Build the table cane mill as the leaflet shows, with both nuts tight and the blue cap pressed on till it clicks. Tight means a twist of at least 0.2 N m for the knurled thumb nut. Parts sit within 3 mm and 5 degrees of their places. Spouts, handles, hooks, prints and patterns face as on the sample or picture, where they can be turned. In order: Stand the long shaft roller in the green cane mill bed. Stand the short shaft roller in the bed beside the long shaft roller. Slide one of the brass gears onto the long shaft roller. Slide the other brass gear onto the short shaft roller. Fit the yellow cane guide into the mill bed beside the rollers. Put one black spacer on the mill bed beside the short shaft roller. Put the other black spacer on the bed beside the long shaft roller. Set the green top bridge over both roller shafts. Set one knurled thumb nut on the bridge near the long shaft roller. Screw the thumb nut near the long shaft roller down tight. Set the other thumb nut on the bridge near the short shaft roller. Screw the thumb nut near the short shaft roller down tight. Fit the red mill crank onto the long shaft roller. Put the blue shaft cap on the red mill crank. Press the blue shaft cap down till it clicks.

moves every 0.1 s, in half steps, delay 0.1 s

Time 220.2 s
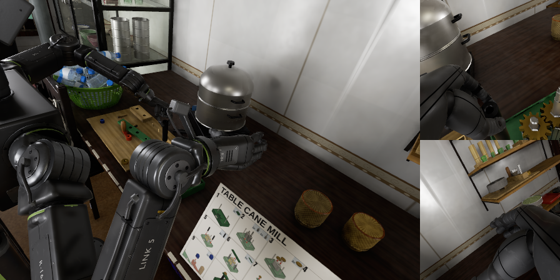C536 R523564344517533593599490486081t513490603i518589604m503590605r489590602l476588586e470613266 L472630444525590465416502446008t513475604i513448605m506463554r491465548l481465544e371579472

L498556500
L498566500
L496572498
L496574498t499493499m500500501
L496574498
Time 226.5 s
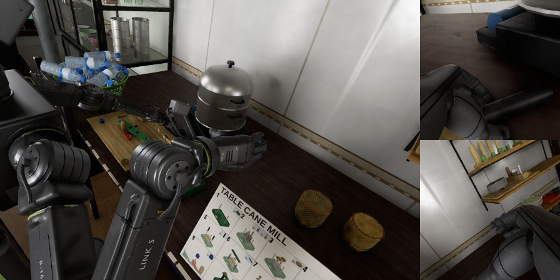C536 R523564343517533593598490486081t513490603i518589604m503590605r489590602l476588586e470613266 L477685513553585499498500400024t513486605i513435606m506463562r492466555l482467550e392618458

Lt500493500i500506500
Li500506500
Lt500493500i500506500
Lt499494499i500507499
Lt499494499i500507499
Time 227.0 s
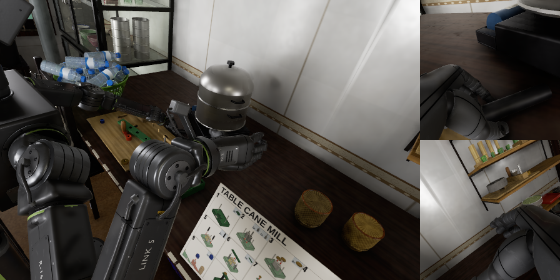C536 R523564344517533593599490486081t513490603i518589604m503590605r489590602l476588586e470613266 L477685513553585499498500400015t514480605i513442606m506463562r492466555l482467550e392618458

Lt499495500i500506500
Lt499500500i500501500
Lt499494498i501506498
Lt500488496i502511496m500500497r500500498l501500498
Lt500485495i502514495
Li502512496r500500497
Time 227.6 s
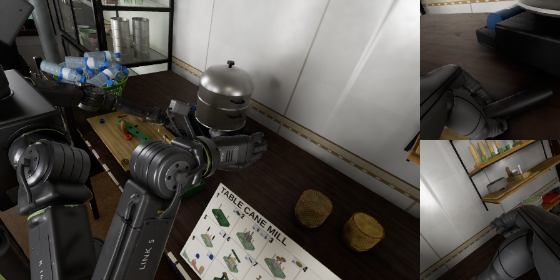C536 R523564344517533593599490486081t513490603i518589604m503590605r489590602l476588586e470613266 L477685513553585499498500400009t514477604i513447605m506463560r492466554l482467549e392618458

Lt500485496i502513496m500500497l501500498
Lr500500498
Lm500500497r500500498l500500498
hold
L496496500i502514495m500500498r500500498l500500498
L496482500
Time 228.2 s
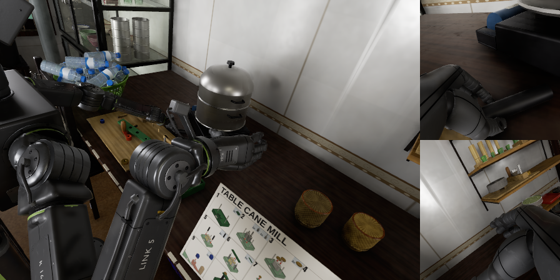C536 R523564344517533593599490486081t513490603i518589604m503590605r489590602l476588586e470613266 L477685513553585499498500400008t514476604i514447605m506463556r492466550l482467546e392618458

L498460498t500488497i501512496m500500498r500499498l500499498
L500434494502504500500t500493498i500507498e472460532
L499416486506508502500t501494498i500506498m500499499e464450538
L498418472516516505500t501493498r500499499l500499500e462450536
L501430458523524509500t501491498i501508498
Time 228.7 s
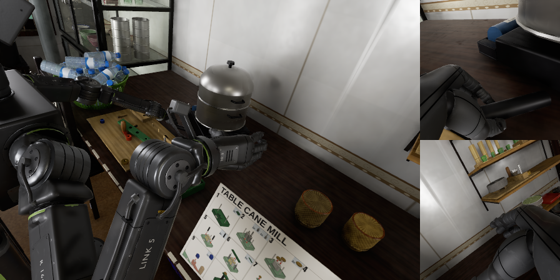C536 R523564344516533593599490486081t513490603i518589604m503590605r489590602l476588586e470613266 L477674512552585500495503400010t513477604i513447605m506463553r492466548l482466544e385610465

L503442450529530510500t501490498i502510497
L503450446531530510500t501488497i502512496r499499499l500499499
L503454446531530510500t501487497i502513496
L503458446531530512500t501486496i502514495m500500499
L503456446531532512500
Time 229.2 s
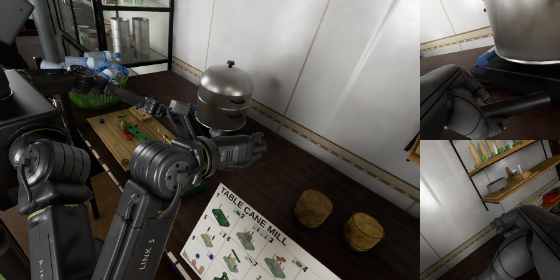C536 R523564344516533593599490486081t513490603i518589604m503590605r489590602l476588586e470613266 L477662501546588509473524407009t513476604i513447605m506462553r491464547l482465543e379604469

L503458446529532512500t501488496i502512496
L503456446529532510500t501486496i502513496e493468508
L503458448531532510500i502514496
L501458448531530510500t501490497i501510497
L501460446531530512500t501492498i501508497
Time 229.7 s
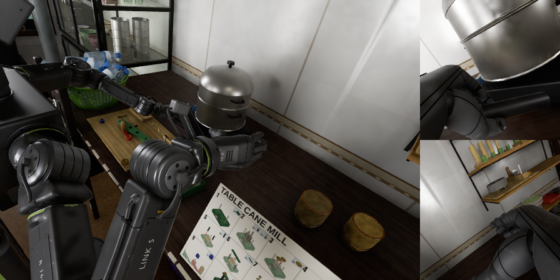C536 R523564344517533593599490486081t513490603i518589604m503590605r489590602l476588586e470613266 L478653490542589519452539422009t513476604i513447605m506462552r491464547l482465543e377598471

L503460446531530512500t501494499i501506498m500500501
L503458446531532512500r500500501l501501501
L503458446529532512500m500500502e504462502
L501460446529530512500t501492498i501507498e502458502
L501460446531530510500t501493498i501506498e506460500
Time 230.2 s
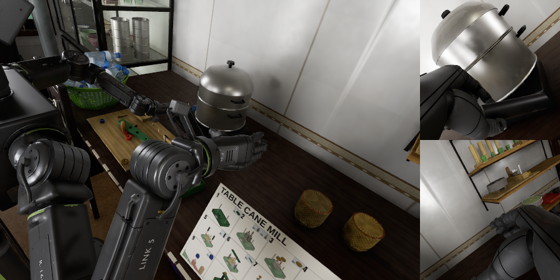C536 R523564344517533593599490486081t513490603i518589604m503590605r489590602l476588586e470613266 L479643478540586531430551450010t514477605i513447605m506462554r491464548l482466544e377590471

L501462446531530510500
L503460446531532510500
L501462448529532512500
L501462448529530512500
L501462448531530512500
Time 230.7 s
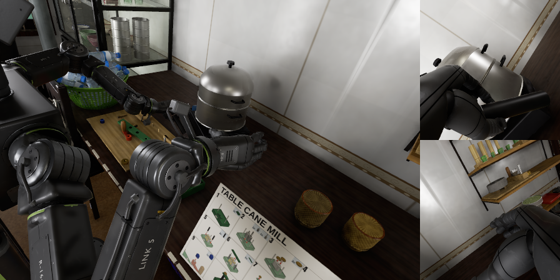C536 R523564344517533593599490486081t513490603i518589604m503590605r489590602l476588586e470613266 L480635466541581542417553481010t514477604i513447605m506462554r491464548l482466544e378581471

L501462446531530512500
L501462446531532512500e513446487
L501464446531532512500
L501462448531530510500
L501462448531530510500t500494499
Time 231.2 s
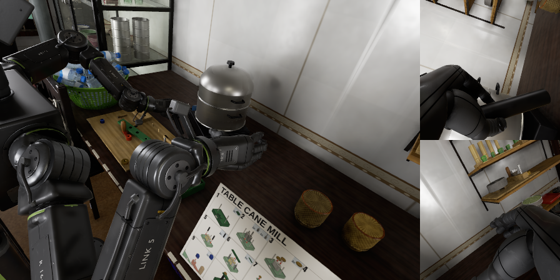C536 R523564344517533593599490486081t513490603i518589604m503590605r489590602l476588586e470613266 L481627454545573551412545513010t514477604i513447605m506462554r491464548l482466544e380570468

L499462448531530510500
L499464448531530512500i501506499r500500501
L501464448529530512500
L501464448529530512500e516436467
L499464448531532512500
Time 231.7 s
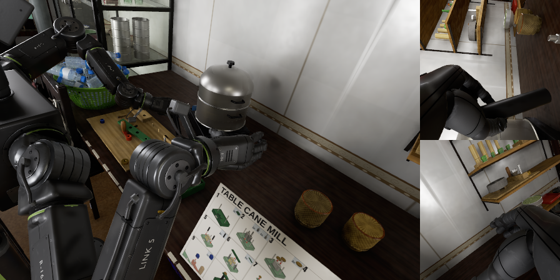C536 R523564344517533593599490486081t513490603i518589604m503590605r489590602l476588586e470613266 L481618443552565556415531543010t514477605i513446605m506462554r491464549l482466544e383558463

L499464448531532512500
L499464448531530512500
L499464448529530510500
L499466452529528510500
L499472460523524509500
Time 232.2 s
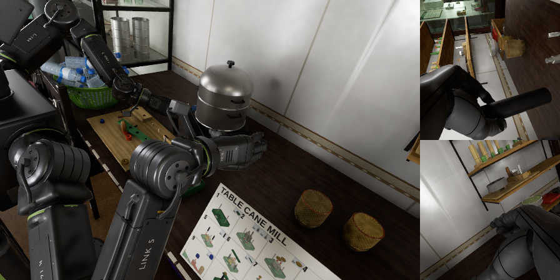C536 R523564344517533593598490486081t513490603i518589604m503590605r489590602l476588586e470613266 L482611432559557557425513565010t514477605i513446605m506462554r491464549l482466544e385547456

L498478470518518507500
hold
L498494494
L498498498500502500500
hold
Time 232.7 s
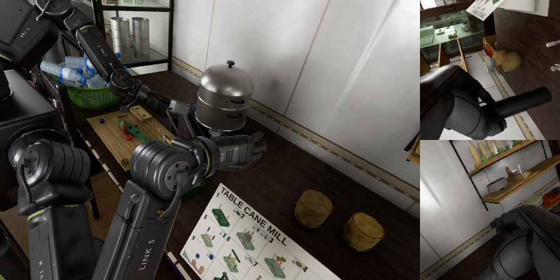C536 R523564344517533593599490486081t513490603i518589604m503590605r489590602l476588586e470612266 L482607426564553556434501575010t514477605i513446605m506462554r491464549l482466544e386540450

hold
hold
B499494503
B496483509
B494471516
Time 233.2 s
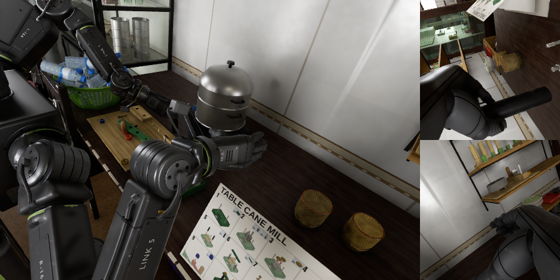C536 R524564344516534593599489487081t513490603i518589604m503590605r489590602l476588586e473613264 L482607426564553556433501575010t514477605i513446605m506462554r491464549l482466544e387540447

B492461522
B491453525
B490447528
B490446529
B490447529
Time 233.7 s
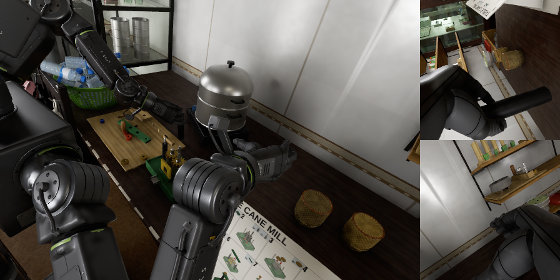C536 R538564338509533594599490495081t513490603i518589604m503590605r489590602l476588586e492613255 L490607416559553561428501569010t514477605i513446605m506462554r491464549l482466544e392540432

B490451527
B491457524
B493466519
B496477512
B498489506
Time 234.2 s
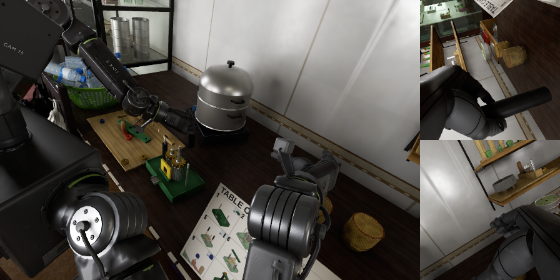C536 R556564332499533594599490505081t513490603i518589604m503590605r489590602l476588586e520612246 L501607406552553567421501561010t514477605i513446605m506462554r491464549l482466544e401540411

hold
hold
hold
hold
hold
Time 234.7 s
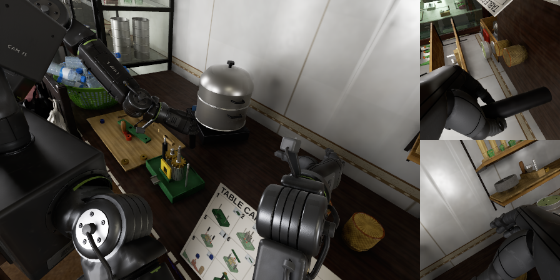C536 R556564333498534594599490505081t513490603i518589604m503590605r489590602l476588586e520613246 L500607406552553567421501561010t514477605i513446605m506462554r491464549l482466544e402540410

hold
hold
hold
hold
hold
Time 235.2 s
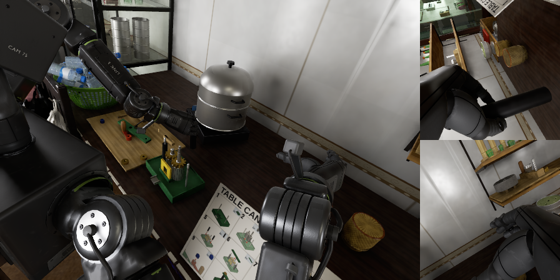C536 R557564333498533594599490505081t513490603i518589604m503590605r489590602l476588586e520612246 L501607406552553567421501561010t514477605i513446605m506462554r491464549l482466544e402540410

L496516500498500502500e503518514
L494538502494500504500e504536526
L492564505491500509500e510554535
L492580505491500509500e518560533
L494576502e520556529
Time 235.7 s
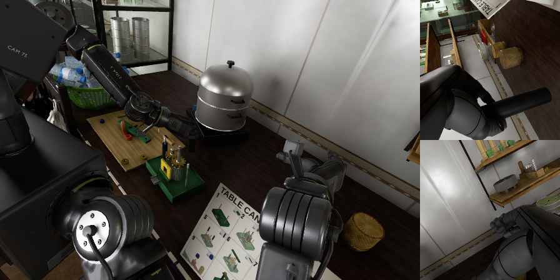C536 R557564333498533594599490505081t513490603i518589604m503590605r489590602l476588586e520613246 L501613406551556566421500561010t514477605i513446605m506462554r491464549l482466544e402545414

L496562500496500502500
L496536498
L496516498
hold
hold
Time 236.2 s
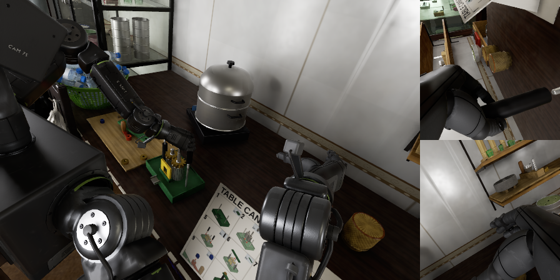C536 R557564333498533594599490505081t513490603i518589604m503590605r489590602l476588586e520612246 L500625407549559564421500561010t514477605i513446605m506462554r491464549l482466544e405554419

hold
L498500500500500502500
L498506500t501494498
L498510502498500504500e500508504
L498512500e500514506
L496510500e499518508
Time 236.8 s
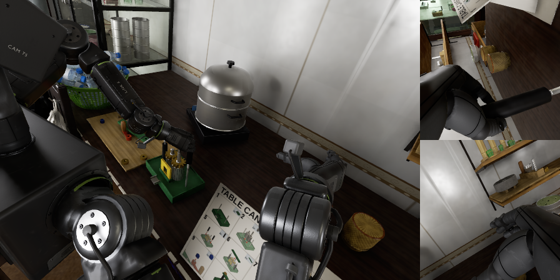C536 R557564333498533594599490505081t513490603i518589604m503590605r489590602l476588586e520613246 L500627407548561564421499561010t515476604i513446605m506462554r491464549l482466544e406555419

L496510500e499520510
L496512500
L498512500
L498512498
L498510498
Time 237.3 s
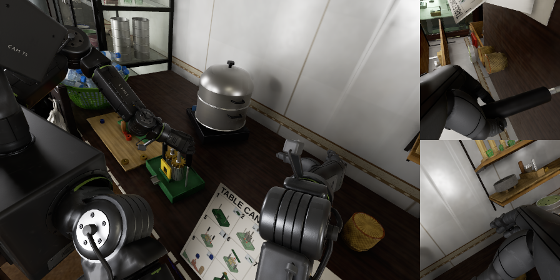C536 R557564333498533594599490505081t513490603i518589604m503590605r489590602l476588586e520612246 L500630407548561563421499561010t515476604i513446605m506462554r491464549l482466544e406559421

hold
hold
hold
L496516498
L498536498
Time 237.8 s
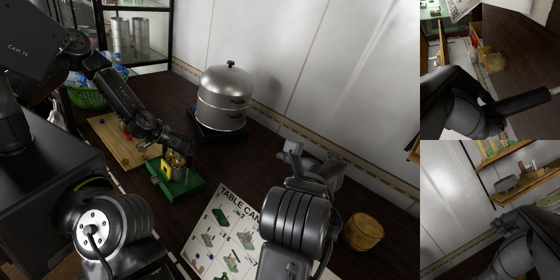C536 R557564333498533594599490505081t513490603i518589604m503590605r489590602l476588586e520612246 L500631407548561563421499561010t515476604i513446605m506462554r491464549l482466544e406561421

L498556500
L498568500
L496572500
L496574498e513566509
L496572498e512564505
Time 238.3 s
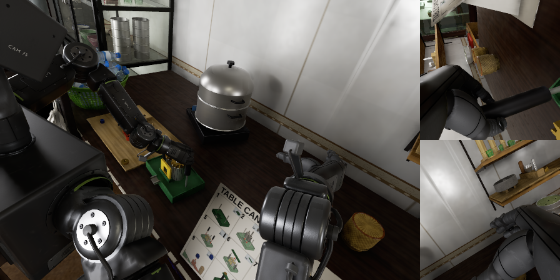C536 R557564333498533594599490505081t513490603i518589604m503590605r489590602l476588586e520612246 L500644407548561563420499561010t515476604i513446605m506462554r491464549l482466544e408575424

L496572498
L498564498e500566506
L498554498e496564504
L496534498e494548502
Le492528503
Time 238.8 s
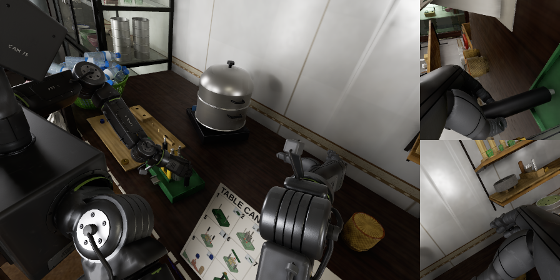C536 R557564333498533594599490505081t513490603i518589604m503590605r489590602l476588586e520612246 L500658407548561563421499561010t515476604i513446605m506462554r491464549l482466544e409586425

hold
Lt500495499i501507498
hold
Lt500496499i501506498
Lt500498500i500502500
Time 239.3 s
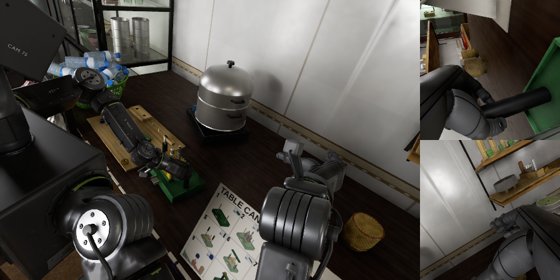C536 R557564333498533594599490505081t513490603i518589604m503590605r489590602l476588586e520612246 L500660407548561563421499561010t514477604i513447605m506462554r491464549l482466544e408590426

Lt500501500i500499500
Lt500501500i500498500
Lt500502500i500498500
Lt500502500i500498500
Lt500504500i500495500m500500501r500500501l500500501
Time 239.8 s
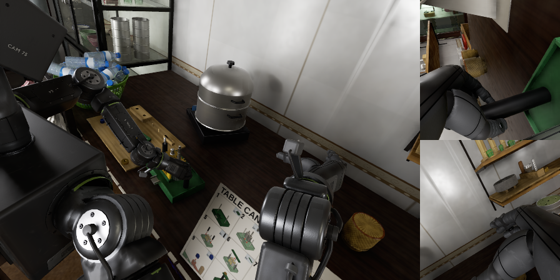C536 R557564333498533594599490505081t513490603i518589604m503590605r489590602l476588586e520612246 L500660407548561563421499561013t514478604i513444605m506462554r491464549l482466544e408590426

Lt499503500m500501504
Lt499503500m499500505r500500502l500501504
Lm499500505r500502503
Lt499501500m500500504r500502503
Lm500500502r500501503
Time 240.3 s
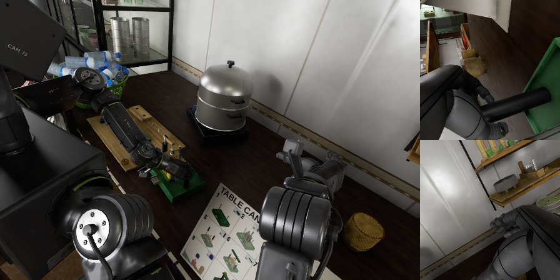C536 R557564333498533594599490505081t513490603i518589604m503590605r489590602l476588586e520612246 L500660407548561563421499561019t513482604i513439605m505463560r491466552l482467547e408590426

Lm500500501l500500501
Lm500500501r500500502l500500501
Ll500500501
hold
L496496498l501500501
L489486487
L476472475498500500500
L452460477494492498500
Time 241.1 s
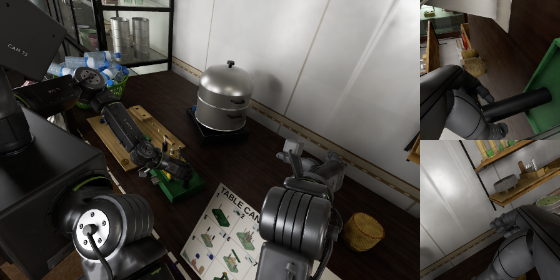C536 R557564333498533594599490505081t513490603i518589604m503590605r489590602l476588586e520612246 L499660406548561563421499561019t513483604i513439605m505463562r491466555l482467550e408589426

L433454490488482499500t500503500i500497500e453470513
L421462519484472497500t500509500i500491500e433478516
L419472545480466495500t500509500i500491500e421486515
L420480561478462495500t500507500
L422484567476460496500
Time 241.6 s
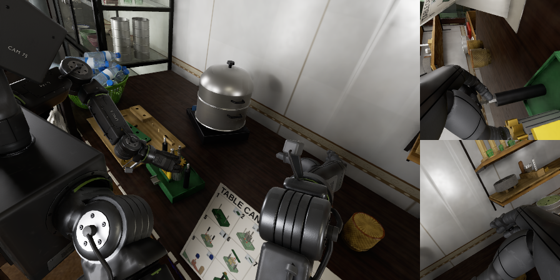C536 R557564333498533594599490505081t513490603i518589604m503590605r489590602l476588586e520613246 L484651409538567563411507546031t513490604i513431605m505463562r491466555l482467550e392584429

L422486567476460496500
L424486567478462495500e410494500
L424488569478462495500e417490493
L426490571478462495500
L429494575478460495500
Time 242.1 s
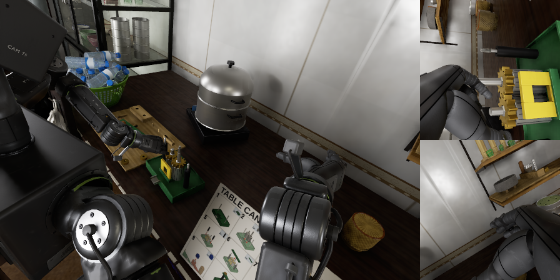C536 R557564333498533594599490505081t513490603i518589604m503590605r489590602l476588586e520613246 L467649424522578559403516516034t513493604i513430605m505463562r491466555l482467550e372583429

L431496579478460495500
L431502581478460495500e435496484
L433504582476462496500e445492483
L435508586478462495500e455492485
L440512588478462495500
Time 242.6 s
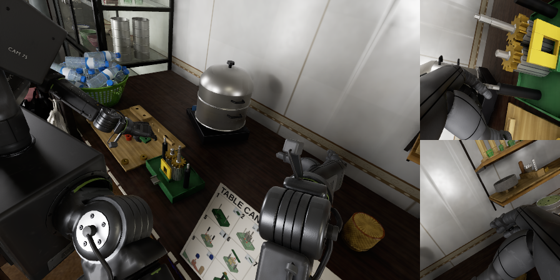C536 R557564333498533594599490505081t513490603i518589604m503590605r489590602l476588586e520613246 L452649442509587548403519483034t513493604i513429605m505463562r491466555l482467550e357582426

L442516592478462495500
L444518594478460495500
L444522598478460495500e486510495
L446524600478462495500e494512498
L448526602478462495500
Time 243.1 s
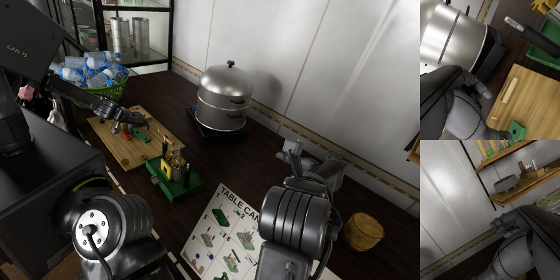C536 R557564333498533594599490505081t513490603i518589604m503590605r489590602l476588586e520613246 L439654462500594533414516452034t513493604i513429605m505463562r491466555l482467550e352583424

L448528602478462495500
L449530604478462497500e525514510
L448532602478462497500
L452538597480464495500
L456546589482466495500
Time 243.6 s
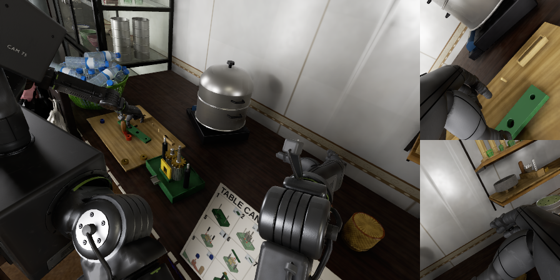C536 R557564333498533594599490505081t513490603i518589604m503590605r489590602l476588586e520613246 L428661485495599514432507427034t513493604i513429605m505463562r491466555l482467550e358586426

L470554560488478497500e537544510
L484552529
L495538508
hold
hold
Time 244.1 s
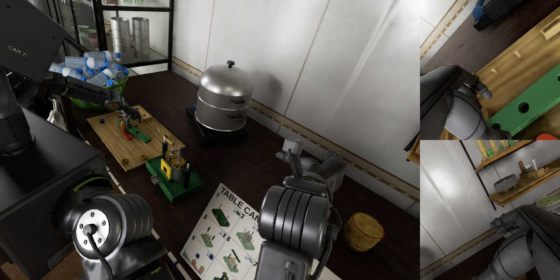C536 R557564333498533594599490505081t513490603i518589604m503590605r489590602l476588586e520613246 L423671495496600506442503419034t513493604i513429605m505463562r491466555l482467550e363593428

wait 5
L500498498
hold
hold
L500500498i500498500m500500501
Lt500504501i501494501m499500510
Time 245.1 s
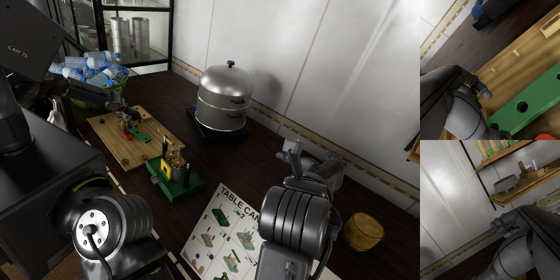C536 R557564333498533594599490505081t513490603i518589604m503590605r489590602l476588586e520613246 L423672495496600506441503419034t513493604i513429605m505463562r491466555l482467550e364593428

Lt500511501i504489501m499489529
Lt500515499i505488499m499463539
Lt500513498i506489498m501451530
Lm501466513
L498498498i502496499m501479501
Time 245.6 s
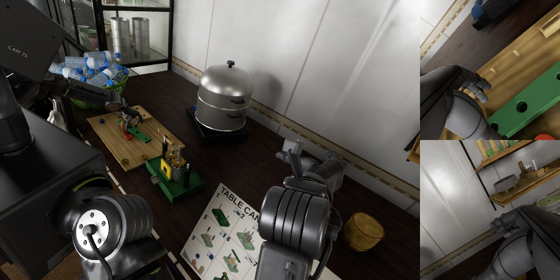C536 R557564333498533594599490505081t513490603i518589604m503590605r489590602l476588586e520613246 L423672495496600506441503419081t512510604i520412605m505419606r491466555l482467550e364593428

hold
hold
Lt500495501i500505501m500508500
Lt500489501i500511501m500512500
Lt500486501i500512501m500512500
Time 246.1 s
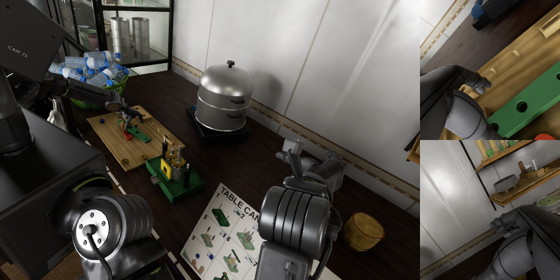C536 R557564333498533594599490505081t513490603i518589604m503590605r489590602l476588586e520613246 L423672495496600506441503419075t513505604i520417606m505419605r491466555l482467550e364593428

Lt500488500i500511500m500510500
Lt500496500i500504500m500505500
Lt500496500i500503500m500504500
Lt500495500i500500499m500501500
Lt500486499i500504500m500505499r500500499l500500499
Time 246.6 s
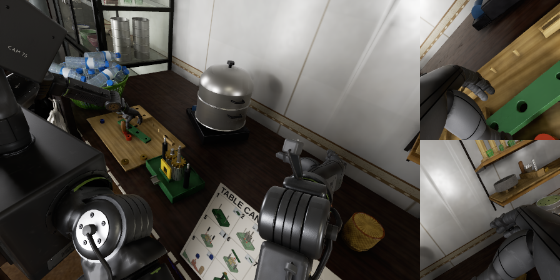C536 R557564333498533594599490505081t513490603i518589604m503590605r489590602l476588586e520613246 L423672495496600506441503419053t513493605i520427605m505428605r491466555l482467550e364593428

Lt500499500i500500499m500501500r500500501l500501500
Lt500503500i500501500
Lt500506500r500500501l500500501
Lm500499500
hold
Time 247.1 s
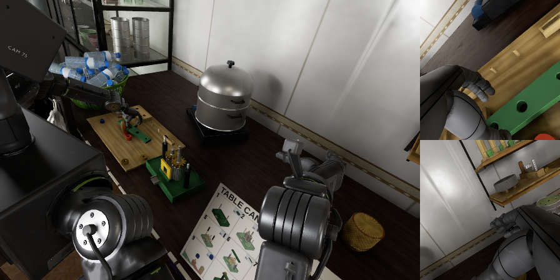C536 R557564333498533594599490505081t513490603i518589604m503590605r489590602l476588586e520613246 L423672495496600506441503419051t513492604i520429605m505429605r491466556l482467550e364593428

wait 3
L498506498500498500500
L498516498
L498526498500498502500
L498532498
L498532500
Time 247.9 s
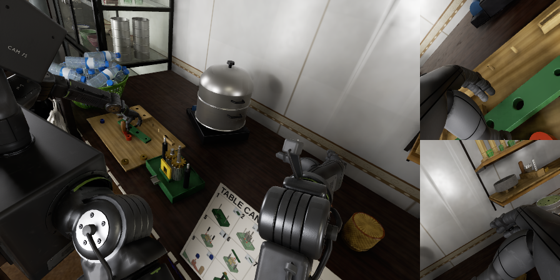C536 R557564333498533594599490505081t513490603i518589604m503590605r489590602l476588586e520613246 L423676495495600506442502418051t513492604i520429605m505429605r491466556l482467550e365595428

L498528500
L498520500
hold
hold
L498500498
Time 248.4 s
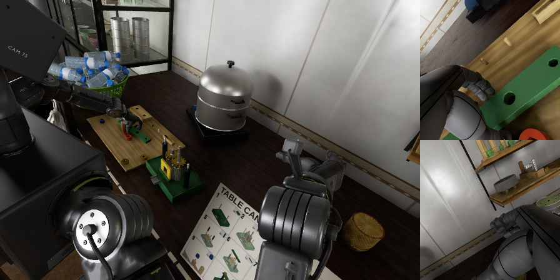C536 R557564333498533594599490505081t513490603i518589604m503590605r489590602l476588586e520613246 L423680495495600506442502418051t513492604i520429605m505429605r491466556l482467550e367598428

Lt500494500i500505500m500505500
hold
Li500505500m500505500
Lt500496500i500505500m500505500
Lt500496500i500505500m500505500
Lt500496500i500505500m501500500
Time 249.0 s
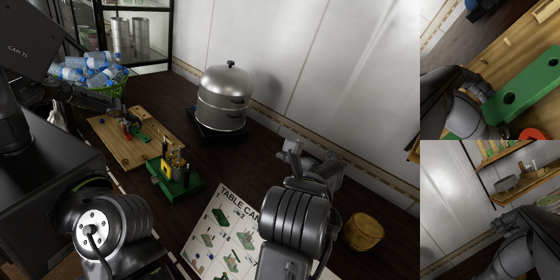C536 R557564333498533594599490505081t513490603i518589604m503590605r489590602l476588586e520613246 L423680495495600506442502418037t513485604i520436605m505436605r491466556l482467550e367598428

Lt500496500i500499500m500499500
Lt500493499i499504500m500505499r500500499
Lt502477493i499512497m499513496r500500498l500500498
Lt504463485i498521494m499520493r500500497l501500498
Lt505460482i498522493m499521492l501500498
Lt505460481i498523493m499522492r500500498l501500498
Lr500500498
